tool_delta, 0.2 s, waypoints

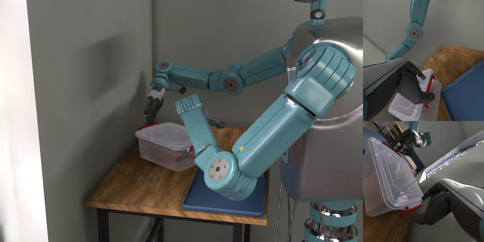R -109 493 1562, -26 91 -32, -14 -36 -92, 28, tips 15 17 124, 15 77 125, 6 43 74. L 65 492 1379, 5 93 36, -14 36 -92, 28, tips 15 -17 124, 15 -77 125, 6 -44 74. Base. Camera 598, 0 30 95, 100 -1 0

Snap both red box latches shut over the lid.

R500499499501500498493t500505500i500495500m500499500 L499496503494498492503t500502500i500498500m500501500 B499500500
